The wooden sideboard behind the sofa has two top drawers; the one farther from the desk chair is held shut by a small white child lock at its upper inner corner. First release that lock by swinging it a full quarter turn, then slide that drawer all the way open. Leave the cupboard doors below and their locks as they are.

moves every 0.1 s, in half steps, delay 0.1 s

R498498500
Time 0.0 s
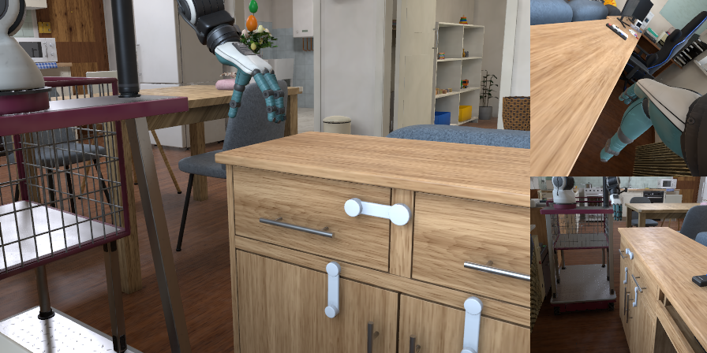C513 R493529501500600500578500437096t515488623i521606624m504606625r487607622e436388502

R502500496504504500500
R507506487510512503500
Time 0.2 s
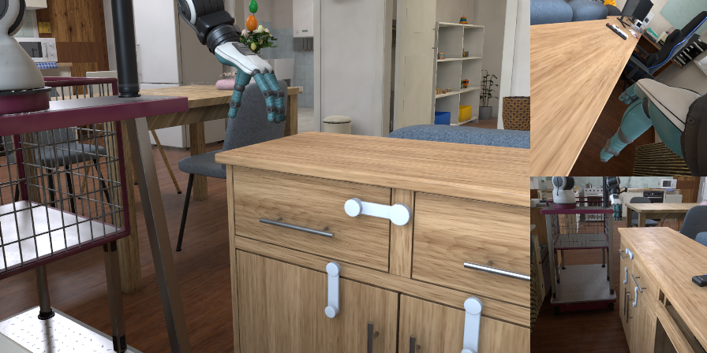C513 R493529501500600500578500437096t515488623i521606624m504606625r487607622e437388502

R512512477516522504500
R515518469522528504500
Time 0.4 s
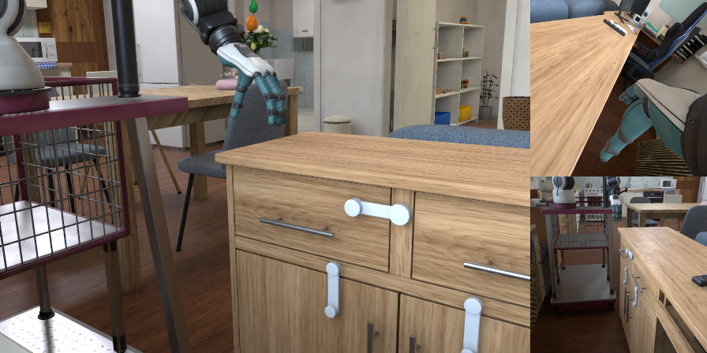C513 R493529500499600503575503434096t515488623i521606624m504606625r487607622e437389501

R518522464524532504500
R518524462526532505500
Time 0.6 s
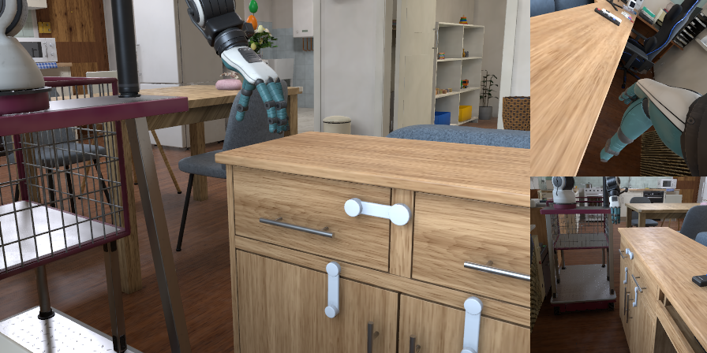C513 R496532496498599513566511426096t515488623i521606624m504606625r487607622e440390499

R516524461526532505500
R516526459526532505500
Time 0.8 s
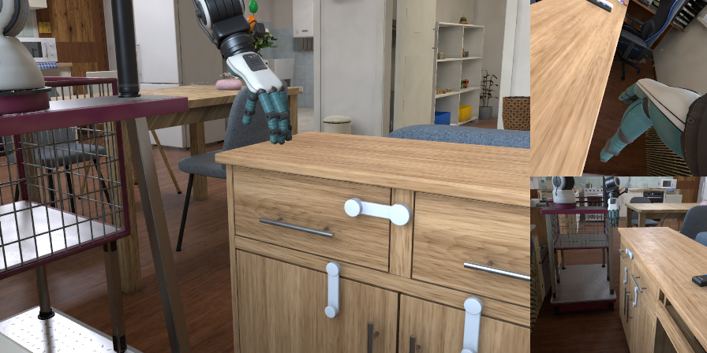C513 R497534493498598519560517421096t515488623i521606624m504606625r487607622e443391495

R516526459526532503500
R516526461526532503500
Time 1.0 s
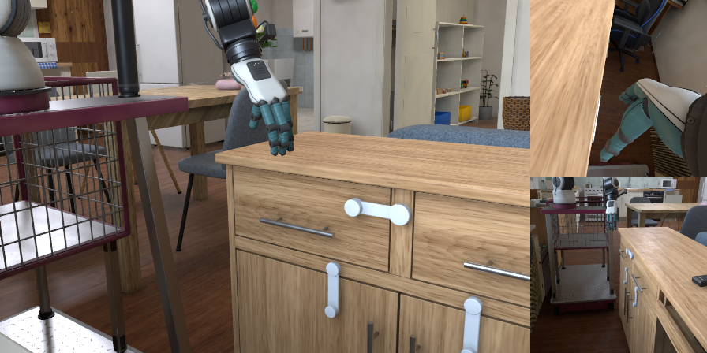C513 R499537489499596529550525417096t515488623i521606624m504606625r487607622e446393491

R514528459526534503500
R512528457526534501500
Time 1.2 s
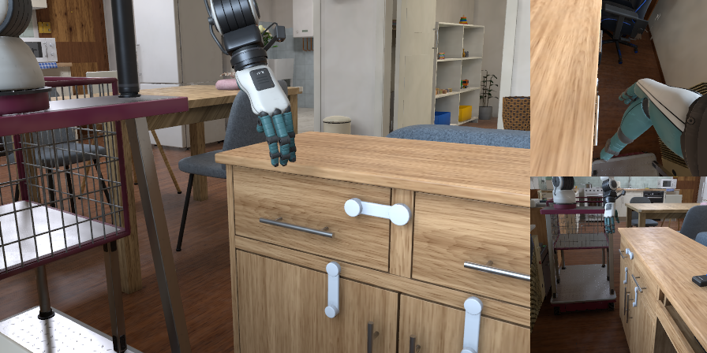C513 R501541485503592540537536414096t515488623i521606624m504606625r487607622e449395487

R510528459524532500500
R510528459524532500500
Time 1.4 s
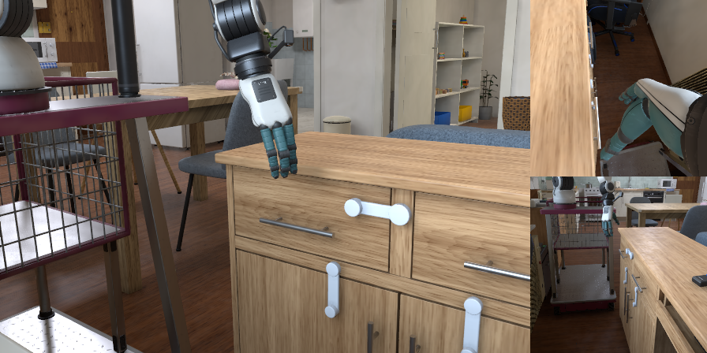C513 R503544481508588547526544414096t515488623i521606624m504606625r487607622e452398481

R510530459526532501500
R510530461526532499500
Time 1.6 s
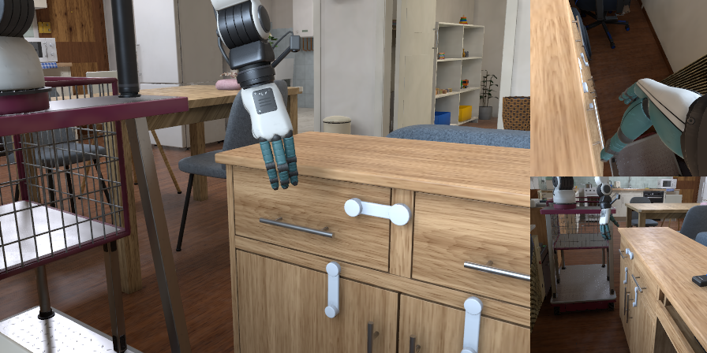C513 R504546478512585552519549415096t515488623i521606624m504606625r487607622e455400473

R510532461526532499500
R512534465526532499500
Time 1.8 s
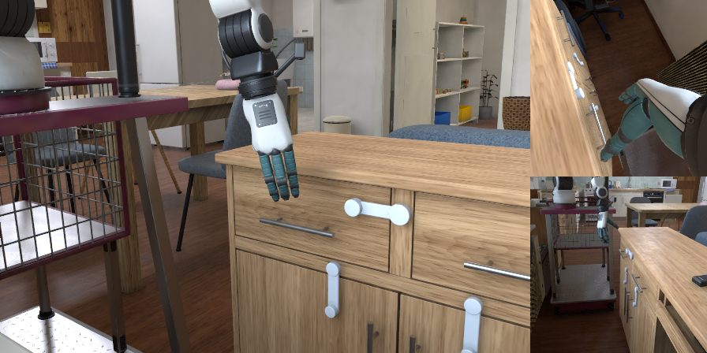C513 R506549474518579558509557419096t515488623i521606624m504606625r487607622e457404464

R513534467526532499500
R517536472524532500500
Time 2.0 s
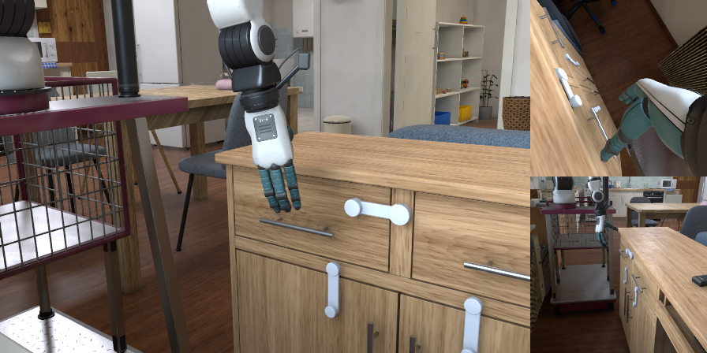C513 R507553470525574563500565424096t515488623i521606624m504606625r487607622e458408455

R519538472524534500500
R521538476526534501500
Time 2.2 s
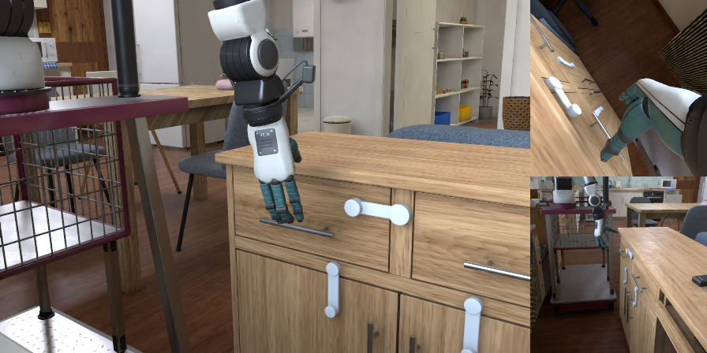C513 R510557467534567566490572432096t515488623i521606624m504606625r487607622e459413445

R524542480526534499500
R528542483524532498500
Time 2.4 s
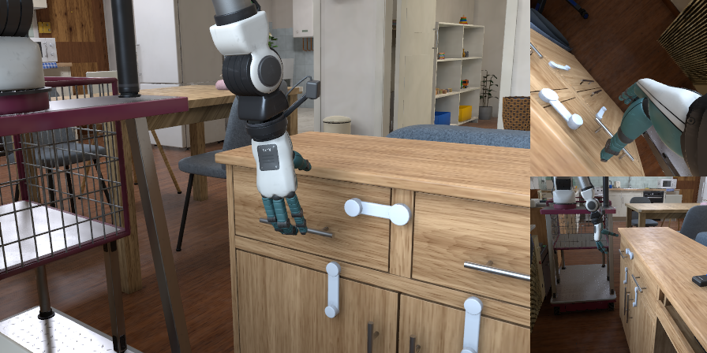C513 R513562464543560567481579441096t515488623i521606624m504606625r487607622e459419435

R529542489524530500500
R527540489522530502500
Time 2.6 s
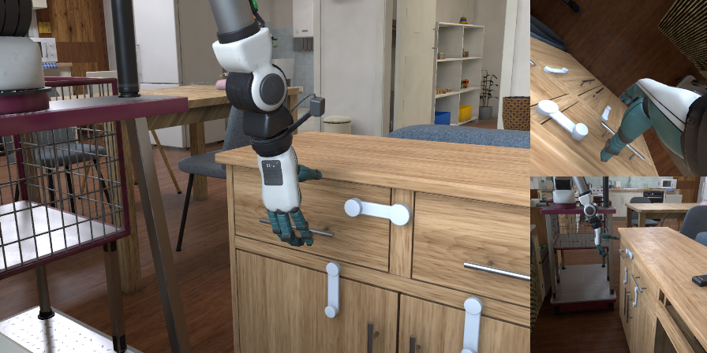C513 R515565463548556567477582448096t515488623i521606624m504606625r487607622e459426428

R525532492518524502500
R521526496512518499500
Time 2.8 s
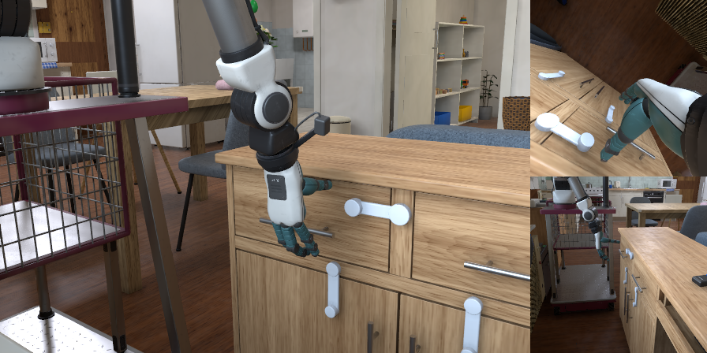C513 R518569461555551566471586458096t515488623i521606624m504606625r487607622e458434420

R512514497508512499500
hold
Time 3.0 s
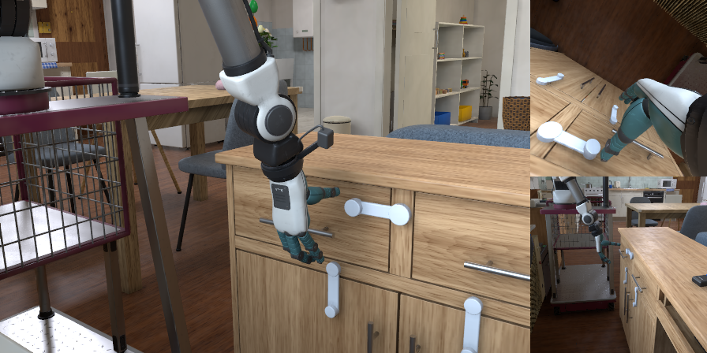C513 R521573461560547564468588465096t515488623i521606624m504606625r487607622e458439416

R500498500
hold
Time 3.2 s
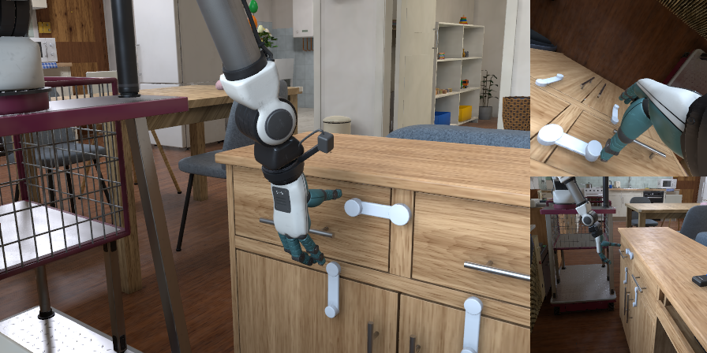C513 R522573461561547564468588466096t515488623i521606624m504606625r487607622e458440415

hold
hold
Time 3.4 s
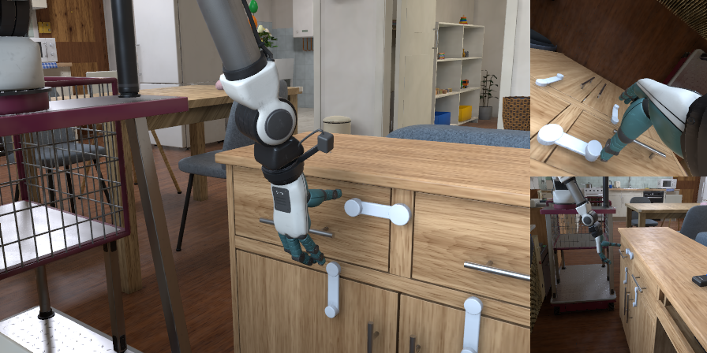C513 R522573461561547564468588466096t515488623i521606624m504606625r487607622e458440416

hold
R500496504
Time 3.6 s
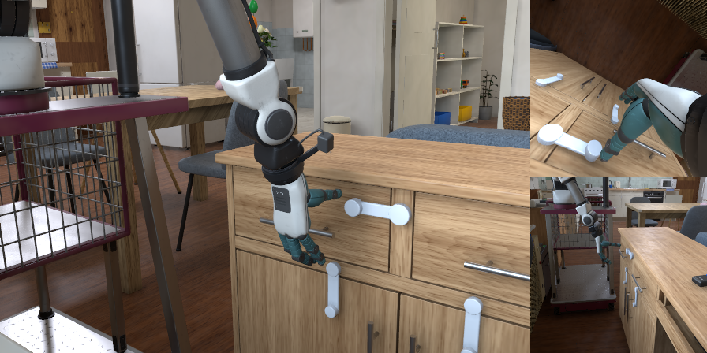C513 R522573461561547564468588466096t515488623i521606624m504606625r487607622e458440416

hold
hold
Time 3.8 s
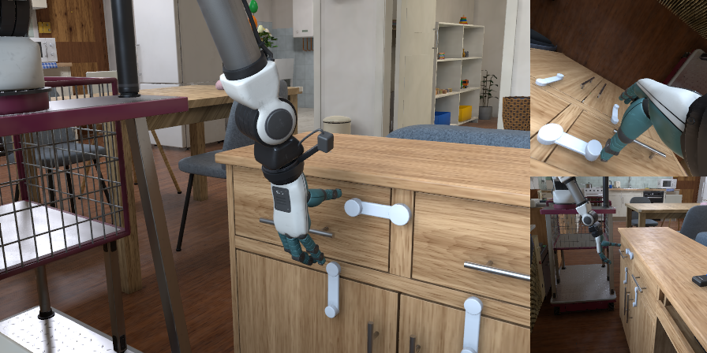C513 R522573461561547564468588466096t515488623i521606624m504606625r487607622e458440416

hold
R508498505
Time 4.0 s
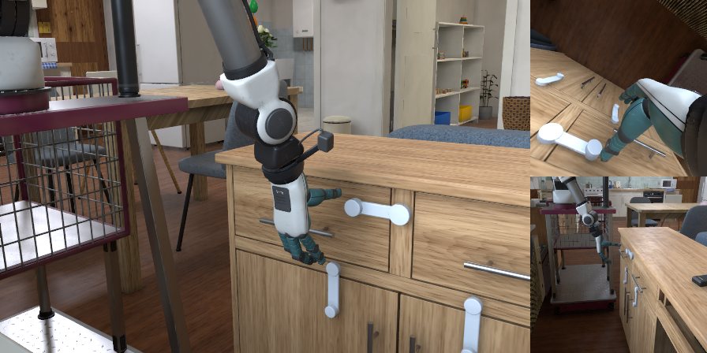C513 R522573461561547564468588466096t515488623i521606624m504606625r487607622e458440416

R517500508500502500500
R527502515
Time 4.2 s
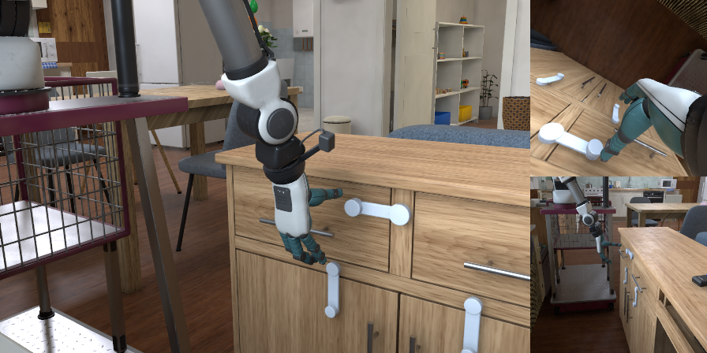C513 R522573461561547564468588466096t515488623i521606624m504606625r487607622e458440416

R530504521
R530502523
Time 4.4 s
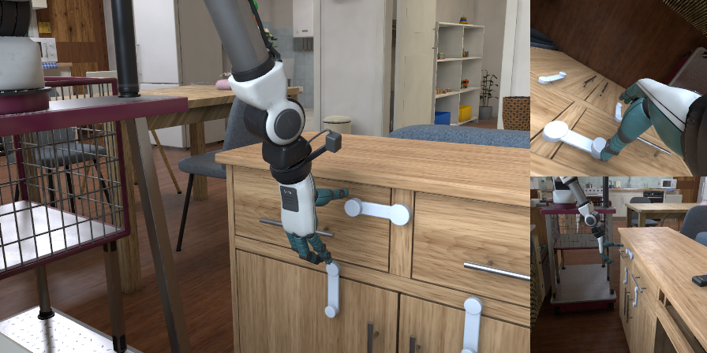C513 R525573462561547564467588467096t515488623i521606624m504606625r487607622e459442417

R526500525
R516500520
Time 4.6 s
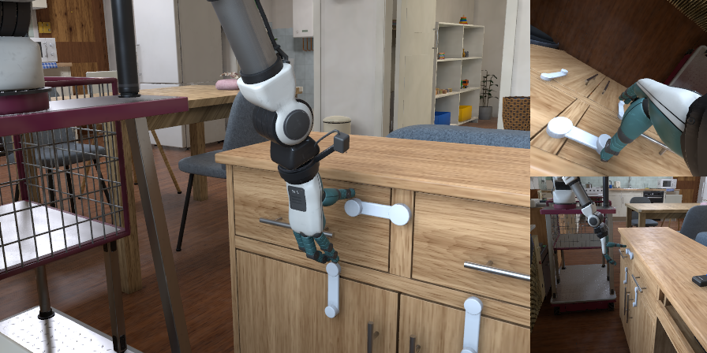C513 R529574465561547564467588467096t515488623i521606624m504606625r487607622e461443418

R509504515
R501514510
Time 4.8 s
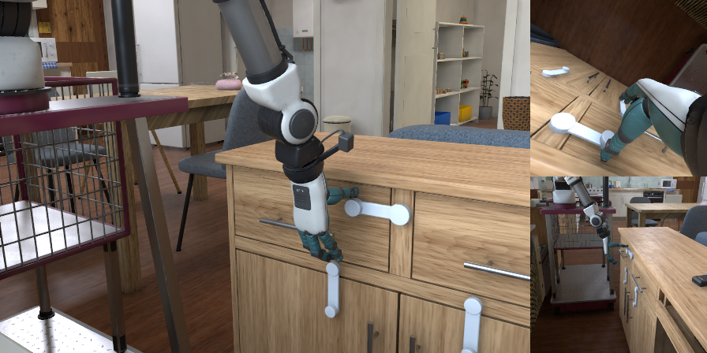C513 R530574467561547564467588467096t515488623i521606624m504606625r487607622e463444420

R495526508
R495538506
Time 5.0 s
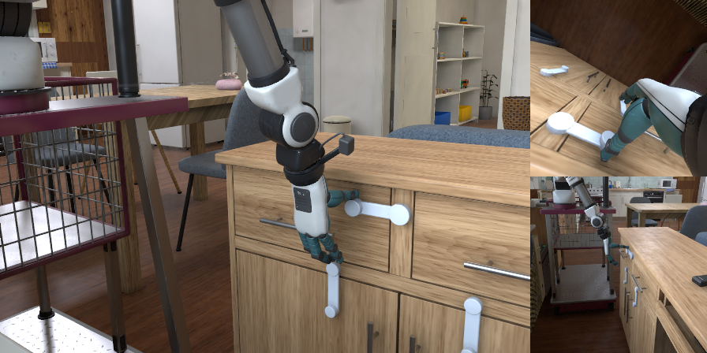C513 R530576468561547564467588467096t515488623i521606624m504606625r487607622e464445421

R498548502
R504556498
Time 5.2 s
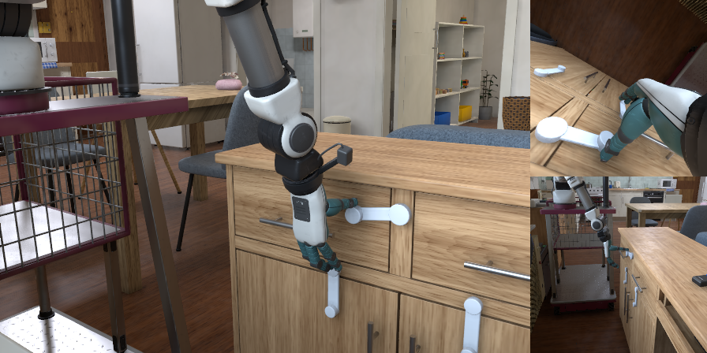C513 R530579468562547564467588467096t515487623i521606624m504606625r487607622e466447423

R509560493
R518558486
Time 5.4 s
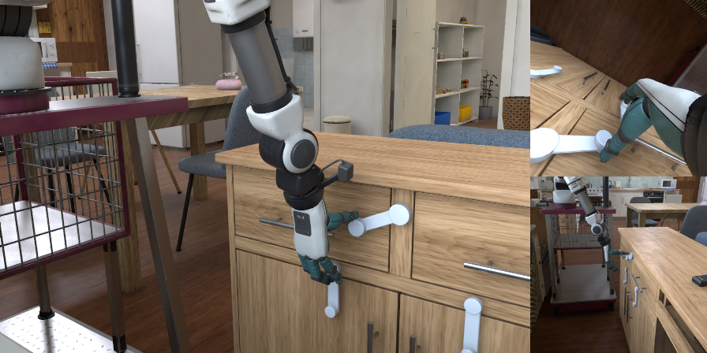C513 R531587468561547564467588467096t515487623i521606624m504606625r487607622e468452423

R524554480
R527546475e493568473
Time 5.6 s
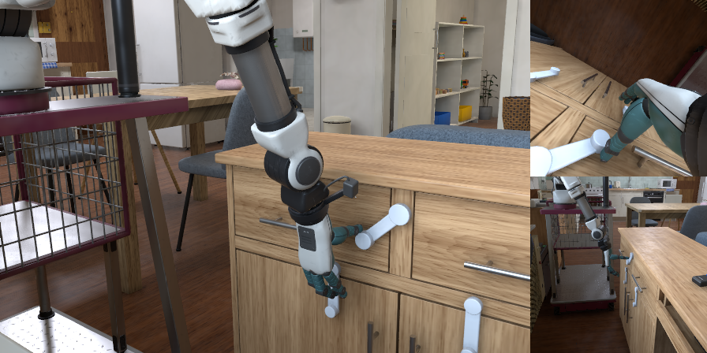C513 R533593466561547564467588467096t515487623i521606624m504606625r487607622e469459422

R531536475t500501500e488562475
R531526475e485558474
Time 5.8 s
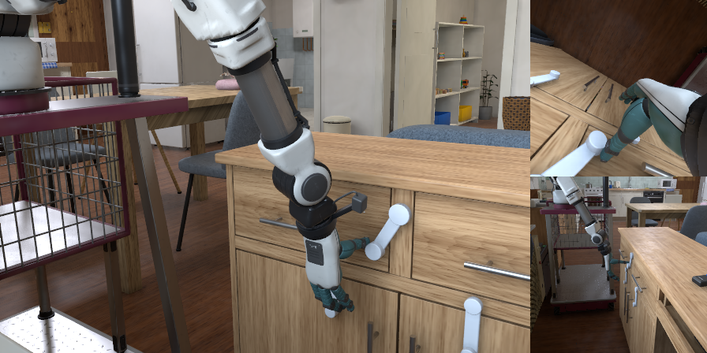C513 R536598464561547564467588467096t515487623i521606624m504606625r487607622e468466418

R527520477e483550474
R522512480e488540483
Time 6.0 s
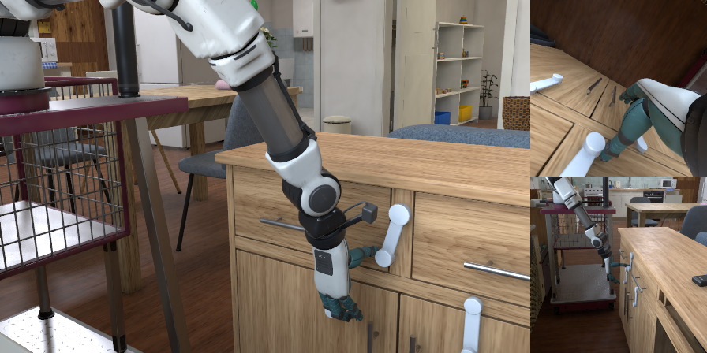C513 R539600461561547564467588467096t515488623i521606624m504606625r487607622e466472416

R520506486e491530487
R515502489e493522491
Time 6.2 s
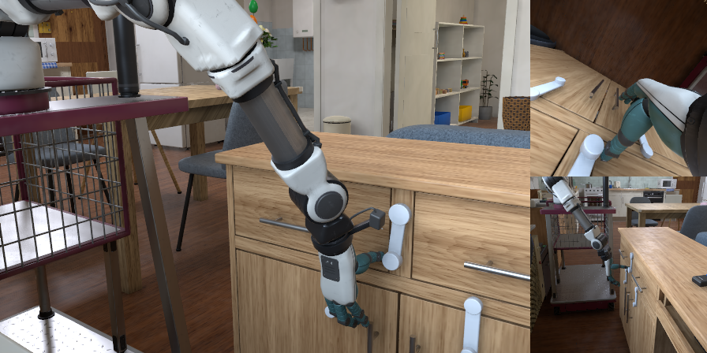C513 R540602460561547564467588467096t515488623i521606624m504606625r487607622e465476414

R509502493e495516493
Re498508498
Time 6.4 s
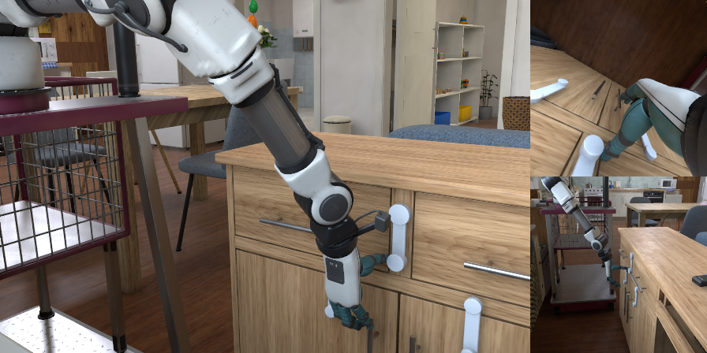C513 R542602458561547564467588467096t514488623i521606624m504606625r487607622e464479413

hold
Rt504502501
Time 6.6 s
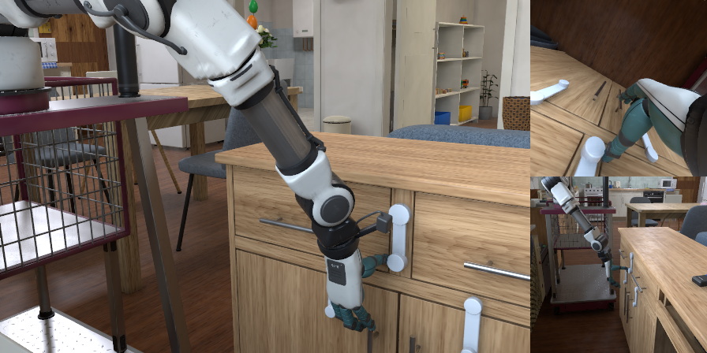C513 R543603458561547564468588466096t513487622i521606624m504606625r487607622e463479412

hold
Rt505502501
